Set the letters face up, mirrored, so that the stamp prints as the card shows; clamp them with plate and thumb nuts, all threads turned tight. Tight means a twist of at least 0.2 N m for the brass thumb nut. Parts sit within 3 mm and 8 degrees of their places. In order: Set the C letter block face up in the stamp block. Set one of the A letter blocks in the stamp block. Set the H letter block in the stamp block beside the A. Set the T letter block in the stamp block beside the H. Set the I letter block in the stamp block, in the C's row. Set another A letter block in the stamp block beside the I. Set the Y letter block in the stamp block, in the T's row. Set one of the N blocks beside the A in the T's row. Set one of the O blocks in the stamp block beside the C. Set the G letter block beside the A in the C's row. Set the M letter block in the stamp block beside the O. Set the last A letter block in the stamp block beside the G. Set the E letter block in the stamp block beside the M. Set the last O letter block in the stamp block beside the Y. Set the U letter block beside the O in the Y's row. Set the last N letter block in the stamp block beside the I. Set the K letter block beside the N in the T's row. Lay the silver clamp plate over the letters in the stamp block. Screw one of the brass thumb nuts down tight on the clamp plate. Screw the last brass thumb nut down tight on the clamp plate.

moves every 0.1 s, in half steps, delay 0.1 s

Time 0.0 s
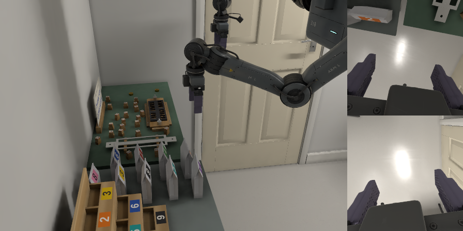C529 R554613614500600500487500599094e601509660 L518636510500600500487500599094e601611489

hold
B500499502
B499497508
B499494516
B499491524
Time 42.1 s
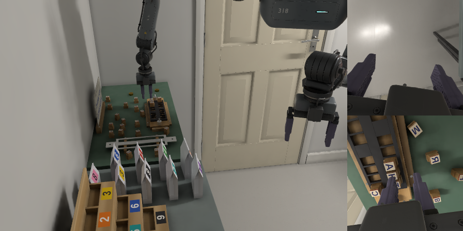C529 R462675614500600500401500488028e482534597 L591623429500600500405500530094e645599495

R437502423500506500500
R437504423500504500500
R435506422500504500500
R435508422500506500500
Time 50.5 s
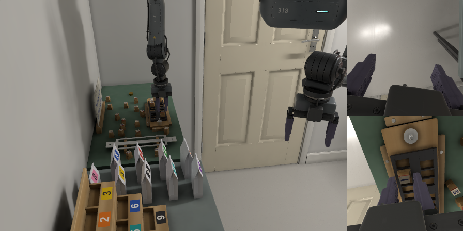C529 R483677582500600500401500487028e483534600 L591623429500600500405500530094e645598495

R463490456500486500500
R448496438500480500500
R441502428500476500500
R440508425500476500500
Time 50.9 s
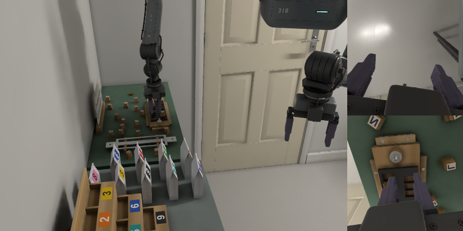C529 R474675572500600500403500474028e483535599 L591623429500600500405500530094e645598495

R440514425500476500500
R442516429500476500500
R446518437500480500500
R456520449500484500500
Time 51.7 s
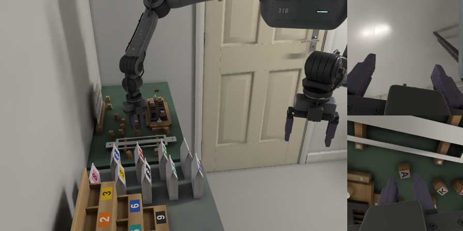C529 R455682549501600500413501451028e483554588 L591623429500600500405500530094e645598495

hold
R502510501
R503522500500498500500
R504524498
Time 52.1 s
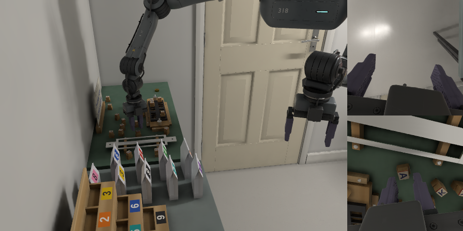C529 R455684549500600500413500450028e483555587 L591623429500600500405500530094e645598495

R500518500
R499510502
hold
hold
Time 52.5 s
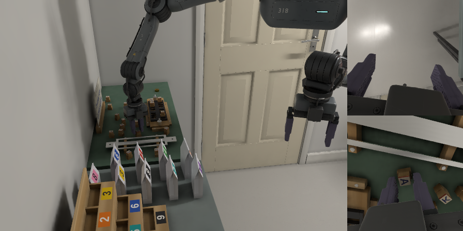C529 R455687549500600500414500450028e483558586 L591623429500600500405500530094e645598495

R500500500500500500481
hold
hold
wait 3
R500496500
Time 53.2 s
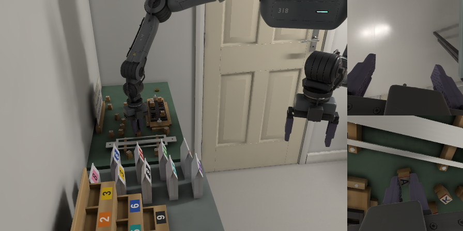C529 R455687549500600500414500450018e483558586 L591623429500600500405500530094e645598495

R500480500
R500462500
R504458505500502500500
R511462515500504500500
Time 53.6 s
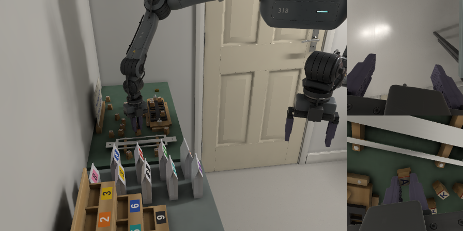C529 R455683549500600500414500450017e483555588 L591623429500600500405500530094e645598495

R527466539500510500500
R539470562500518500500
R552474579500522497500
R557478585500524497500
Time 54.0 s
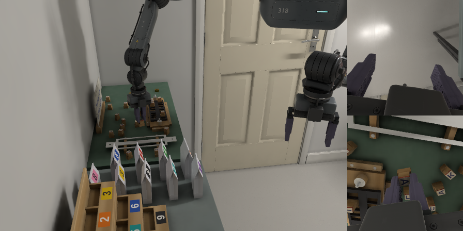C529 R461675557499600500410499457017e482544594 L591623429500600500405500530094e645598495

R559482589500526500500
R559486589500526500500e509450526
R557490582498522499500
R549496572498520499500
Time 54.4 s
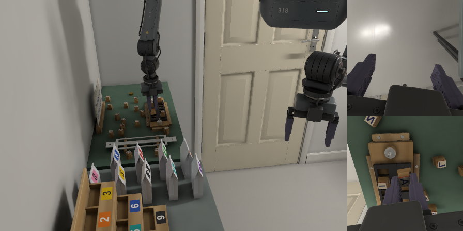C529 R474671576500600500403500475017e484530601 L591623429500600500405500530094e645598495

R537506556501516498500
R523510533500510500500
R511508515500504500500
hold
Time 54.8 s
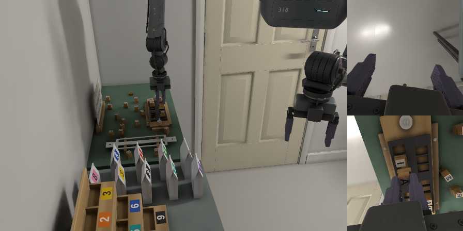C529 R481671588500600500401500486017e484527602 L591623429500600500405500530094e645598495

hold
hold
R501500498
hold
R500512500495500494500
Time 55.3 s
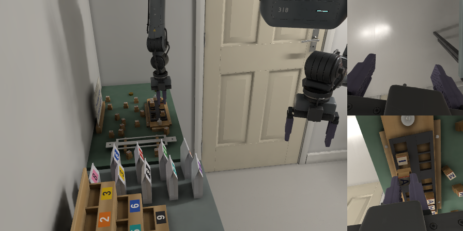C529 R482672589500600500401500487017e484527602 L591623429500600500405500530094e645598495

R500532503483500486500
R499540504478500482500
R499532504483500486500
R498520503490500490500
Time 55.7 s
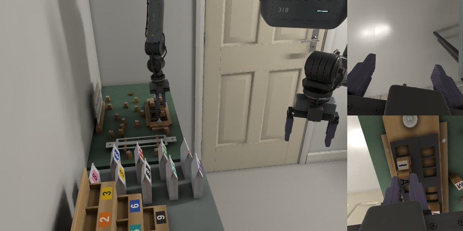C529 R482678590510599489401509487017e484533601 L591623429500600500405500530094e645598495

R494510505
R494504505502500501500
R496506502507500507500
R500508497514500515500
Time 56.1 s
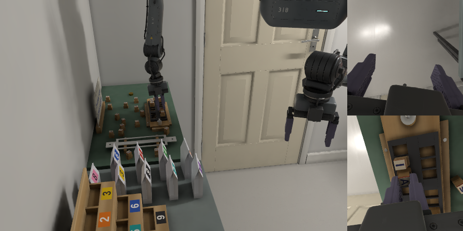C529 R482680590512598487401510487017e484536601 L591623429500600500405500530094e645598495

R503508495522500521500
R506504495520500517500
hold
R501500498502500501500
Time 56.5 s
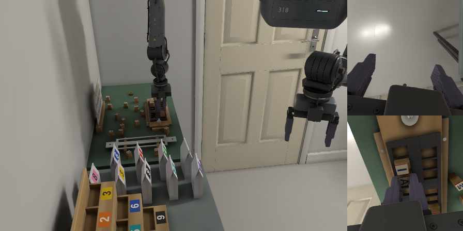C529 R482682589500600500401500487017e483537600 L591623429500600500405500530094e645598495

hold
hold
hold
R501500498500500500511
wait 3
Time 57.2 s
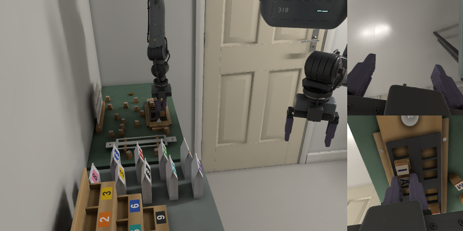C529 R482682589500600500401500487017e483537600 L591623429500600500405500530094e645598495

hold
hold
R499498502
R499486502
R502470501
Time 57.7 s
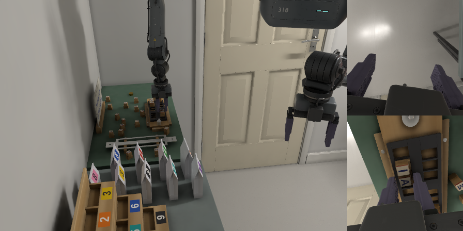C529 R482681589500600500401500487028e483537600 L591623429500600500405500530094e645598495

R500454500
R500446500
R499452502
R500468500
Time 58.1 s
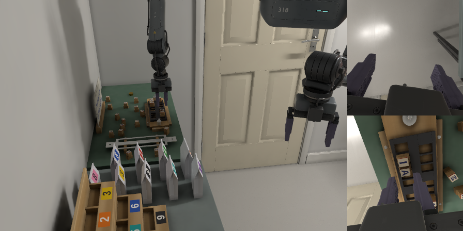C529 R483672589500600500401500487028e484528602 L591623429500600500405500530094e645598495

R501484498
hold
hold
hold
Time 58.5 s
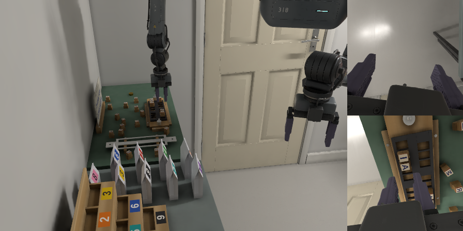C529 R483668589500600500401500487028e485523603 L591623429500600500405500530094e645598495

hold
R498502496500498500500
R497504490499496502500
R497506483500492503500
R496506475500490503500
R494508467499488504500
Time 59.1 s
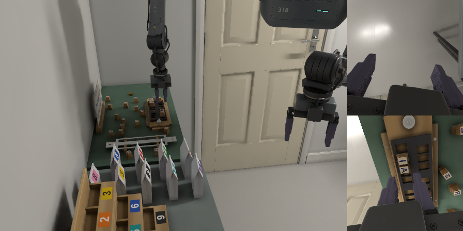C529 R482669587499600500401499484028e485525603 L591623429500600500405500530094e645598495

R492510463498484506500
R493512455498482506500
R491512447497480508500
R491512440499478509500
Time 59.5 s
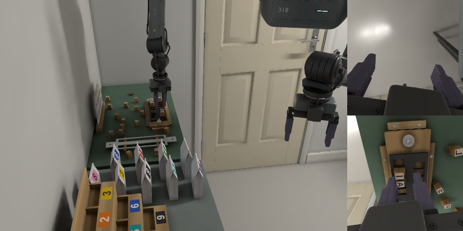C529 R481671579495600499404495473028e484528602 L591623429500600500405500530094e645598495

R495514435497478510500e494528481 Le500502500
R494512429497476510500e492530480
R495510428499474512500
R493508421498474513500
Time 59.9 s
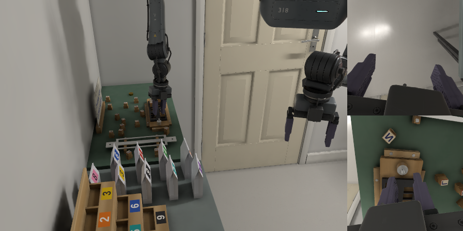C529 R479674565489599496411488457028e483535598 L591623429500600500405500530094e645598495

R494506419497474515500
R496502419497476515500
R495496418498476516500e502542494
R491492420499476519500e507550497
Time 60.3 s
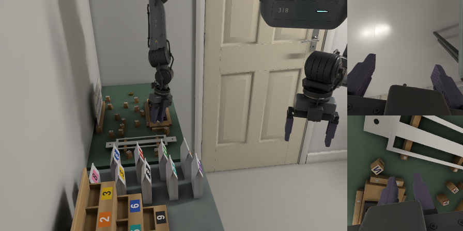C529 R478675547479597490423478441028e482543595 L591623429500600500405500530094e645598495

R488490427500478520500e509550501
R482484428500480520500e510548500
R476478437503482520500e512548504
R473474449503484520500e516548509
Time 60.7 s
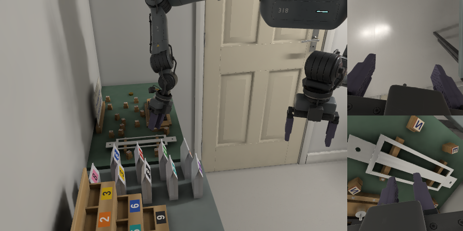C529 R476673532469594487436469430028e484554595 L591623429500600500405500530094e645598495

R466470461505488521500e518546513
R460468474509492521500e520548517
R452464488512494521500e524548517
R445464508515496520500e527544524
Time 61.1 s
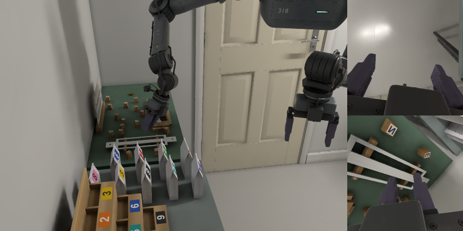C529 R469667522457589486449463422028e488565597 L591623429500600500405500530094e645598495

R440462526518498520500e529542528
R438460535519500518500e532542530
R440458536517502517500e540548531
R446460528513500512500e551558529
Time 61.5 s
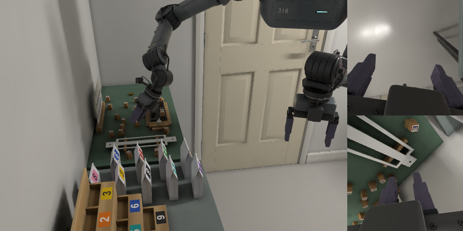C529 R455658526443582497457467416028e494574603 L591623429500600500405500530094e645598495

R455466522510500507500e560566523
R460470525508502506500e562564517
R465478539509504501500e562560513
R469486557511506498500e566556510
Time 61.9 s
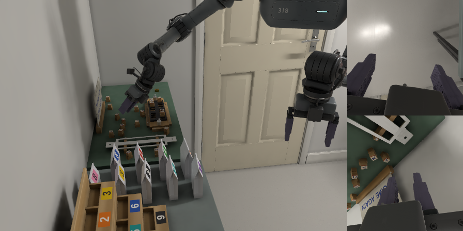C529 R445650532438579504458472413028e507588608 L591623429500600500405500530094e645598495

R477494574513508495500e567550509
R487502591514508490500e569546507
R494510601514510488500e568542504
R501516609513516485500e568540497
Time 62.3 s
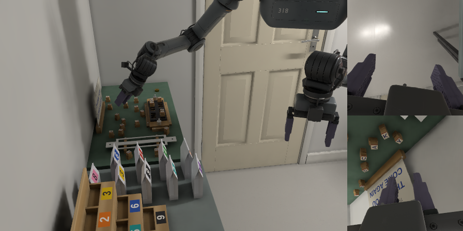C529 R439649548443581515452482414028e523600610 L591623429500600500405500530094e645598495

R505520607506526482500e564540479
R505526590493538483500e553540460
R504530560482548484500e536536442
R506532529475550487500e522530435
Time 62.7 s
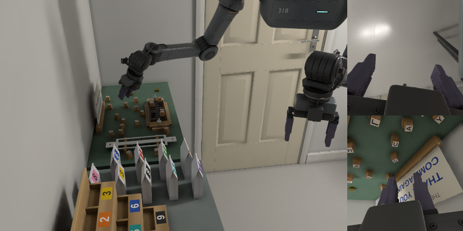C529 R440653571459587526435492425028e537610605 L591623429500600500405500530094e645598495

R511532508474546489500e514522436
R516534499475542487500e510516438
R522536493476538485500
R526538487479532485500
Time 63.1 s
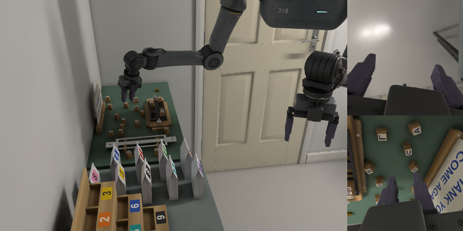C529 R443661576478595520412489454028e541615590 L591623429500600500405500530094e645598495

R529536484482528484500
R527532480483524486500
R525528479487520488500
R523522482488516489500
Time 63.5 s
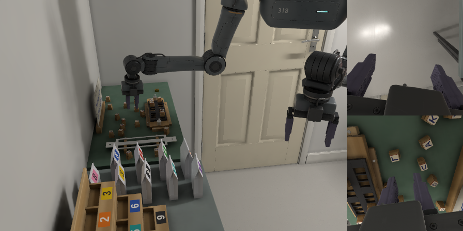C529 R448668573491599509404494474028e543617579 L591623429500600500405500530094e645598495

R519518487490512493500
R514512488493508495500
R510508493496506495500
hold
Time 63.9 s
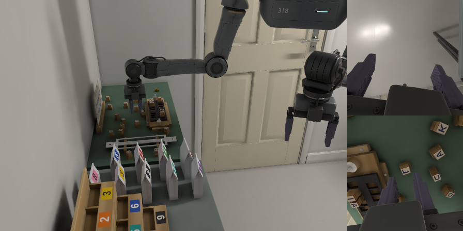C529 R453673569498600501401499485028e544618574 L591623429500600500405500530094e645598495

hold
hold
R487506491
R471512479
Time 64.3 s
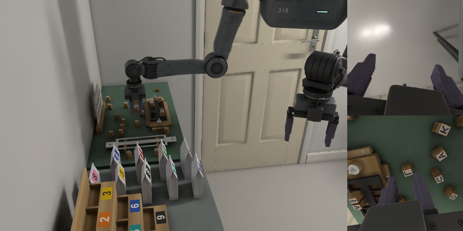C529 R454673568500600500401500487028e544617573 L591623429500600500405500530094e645598495

R450512464
R435512454
R426512445499502502500
R423512443
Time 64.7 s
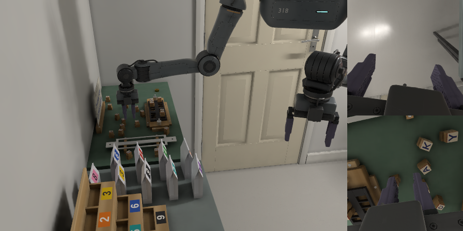C529 R444676561500600500401501487028e533614572 L591623429500600500405500530094e645598495

R430514447
R440516457
R459518471
R476518483
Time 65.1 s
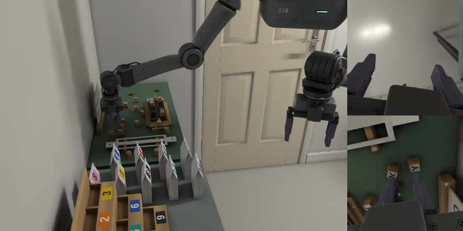C529 R429680550500600500401500488028e515604567 L591623429500600500405500530094e645598495

R490512490
hold
hold
hold
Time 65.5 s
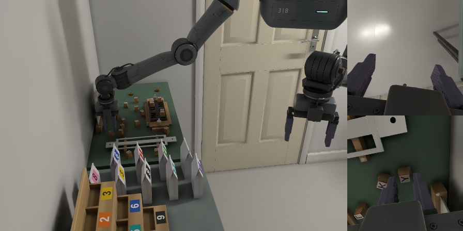C529 R425682547500600500401500488028e510599565 L591623429500600500405500530094e645598495

R502512501
R502522501
R502522501
R500518500500500500481
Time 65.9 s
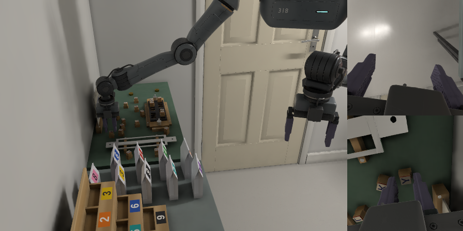C529 R426685547500600500401500488028e509599565 L591623429500600500405500530094e645598495

hold
hold
R500500500
hold
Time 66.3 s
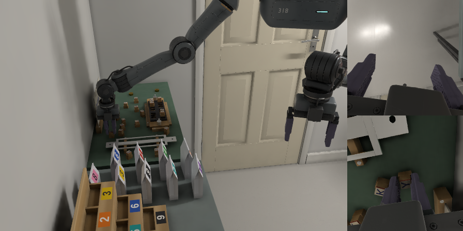C529 R426687547500600500401500488022e508597565 L591623429500600500405500530094e645598495

hold
R500498500
R500480500
R500460500
R502454501500502500500
